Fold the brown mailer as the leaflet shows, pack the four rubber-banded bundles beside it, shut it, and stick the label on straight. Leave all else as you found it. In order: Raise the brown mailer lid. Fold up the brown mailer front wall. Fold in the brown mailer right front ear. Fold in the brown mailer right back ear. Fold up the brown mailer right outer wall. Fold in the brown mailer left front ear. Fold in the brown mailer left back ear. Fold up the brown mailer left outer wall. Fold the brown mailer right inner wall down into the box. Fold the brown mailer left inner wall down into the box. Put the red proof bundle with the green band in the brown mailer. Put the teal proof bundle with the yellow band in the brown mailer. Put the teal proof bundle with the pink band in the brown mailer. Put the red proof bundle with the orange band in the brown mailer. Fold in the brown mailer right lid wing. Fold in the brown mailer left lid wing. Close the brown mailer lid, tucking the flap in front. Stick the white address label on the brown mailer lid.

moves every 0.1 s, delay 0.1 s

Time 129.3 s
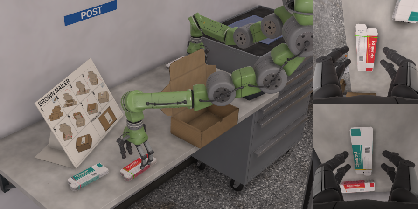C531 R548775809500600500428500431080t519452647i518548647m482548647r482451646e601707753 L480776615501600500426500567080t519548646i518452646m482452647r482548647e556699614

L502498500
hold
hold
hold
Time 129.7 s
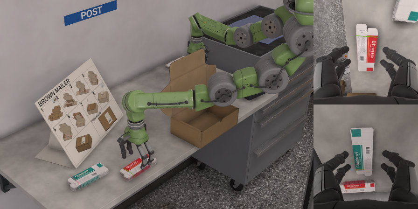C531 R548775809500600500428500431080t519452647i518548647m482548647r482451646e601707753 L480775615500600500426500567080t519548646i518452646m482452647r482548647e556699614

R503512501m500499500r500502500 L502512501t500498500i500501500m500501500r500499500
R505524503t500504500i500496500m500495500r500506500e498502504 L504524503t500494500i500505500m500505500r500496500e496500501
R504524503 L504523503
R502514502t500504500i500496500m500495500r500505500 L502513502i500505500m500505500r500495500
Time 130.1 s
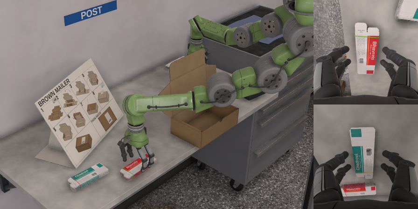C531 R549781809500600500428500431079t519452647i518547647m482547647r482453646e601707754 L480781616500600500426500567076t519546646i518453646m482454647r482547647e556699614

R501505500i500495500m500495500r500505500 L501505500t500495500i500505500m500505500r500495500
Rt500503500i500495500m500495500r500505500 Li500505500m500505500r500495500
Rt500504500i500495500m500495500r500505500 Lt500495500i500505500m500505500r500495500
Rt500504500i500495500m500495500r500505500 Lt500495500i500505500m500505500r500495500
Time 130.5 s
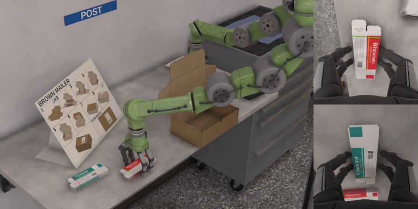C531 R549785810500600500428500431069t519456647i518542647m482541647r482460646e601707754 L480785616500600500426500567064t519539646i518460646m482460647r482541647e555700614

Rt500505500i500495500m500495500r500505500 Lt500495500i500505500m500505500r500495500
Rt500505500i500495500m500495500r500505500 Lt500495500i500505500m500505500r500495500
Rt500505500i500495500m500495500r500505500 L501500500t500501500i500500501m500501500r500495500
R501498499t500505500i500495500m500500499r500499500 L501498499t500498499i500504499m500504499r500496499
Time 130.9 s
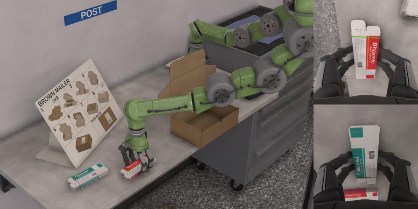C531 R549785810500600500428500431058t519462647i518536647m482536647r482464646e601707754 L481784616500600500426500567055t519535647i518464647m482464647r482536647e555700614

R501491499t500502499i500496499m500497499r500503499 L502491499t500492499i500513498m500512498r500489498
R501480499t500507498i500489497m500488498r500512498 L502481499t500486497i500520495m500520495r500481495
R501463499t500513497i500481495m500480496r500520496 L503465500t500485497i500521495m500522495r500478495
R503451496501499501500t500515497i500479495m500478495r500522495 L505453502
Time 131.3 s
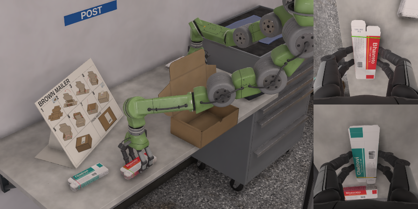C531 R549781810500600500428500431054t519464646i518534647m482535646r482465646e601708754 L480781616500600500426500567053t519534646i518465646m482465646r482535647e556700614

R505446489502497503500 L512455508e512499505
R507449481502495504500e510510484 L520465516500501499500e517502508
R509454472503492506500 L531479526
R511459464504490508500 L538489533499501499500
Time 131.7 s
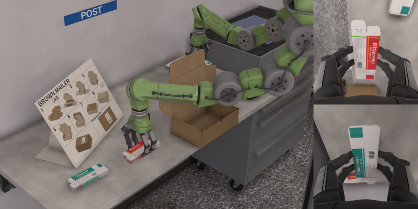C531 R550761807496600503431499428052t519465646i518534646m482534646r482465646e605710749 L485764620499600500426499567053t519534646i518465646m482466646r482534646e563699616

R511459461505489509500 L542493536
R512459460505488509500 L543493537500501499500
R512460460505488509500 L544494537501502499500
R512460459505488509500 L543495537
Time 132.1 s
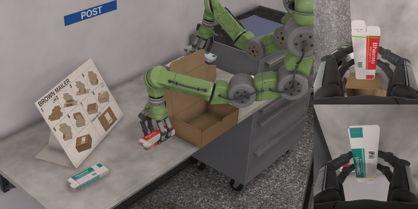C531 R554744792482598509442497418052t519465646i518534646m482534646r482465646e614717737 L500760634500600499427500568053t519534646i518465646m482466646r482534646e577704621

R512460460505488509500 L543495537500501499500
R512460460505488509500 L542495537500501499500
R512460460504489509500 L542496539
R512461460504488509500 L541498540
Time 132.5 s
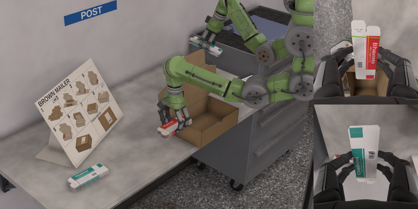C531 R559727776468594512457497410052t519465646i518534646m482534646r482465646e623717727 L518758650500600499428500570053t519534646i518465646m482466646r482534646e590707624

R511464461505488508500e521489478 L540499540e510503504
R509468461506487507500 L539500540
R506475460507486505500 L539500541501499500500
R505483460509485503500 L539501541
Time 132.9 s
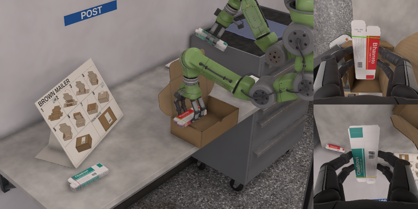C531 R563712760455588513473500404052t519465646i518534646m482534646r482465646e631713718 L534757667500600499428500570053t519534646i518465646m482466646r482534646e598709626

R503488460510484502500 L538500541
R502492460510483501500 L536500538
R501493461510484500500 L523499524501499499500
R501494461510484500500 L510499509
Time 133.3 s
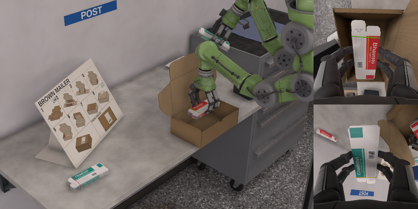C531 R564707744449585515495514401052t519465646i518534646m482534646r482465646e638714711 L549758684499600499428500569053t519534646i518465646m482466646r482534646e602711630

R502496462509484500500
R504500463508484499500
R508508467507485496500
R513518474506486493500
